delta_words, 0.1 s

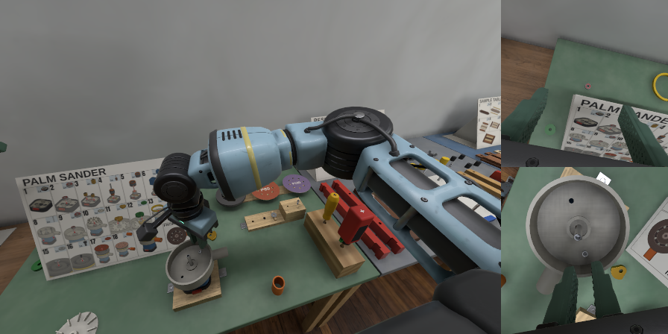R -131 415 249, 0 100 1, -87 0 49, 17. L -603 196 331, -16 83 54, 96 0 28, 78. Base. Head -16 36. Camera 565, 0 59 80, 100 0 0

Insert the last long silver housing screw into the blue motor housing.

R right 28 up 21 away 19 L right 0 B500500500
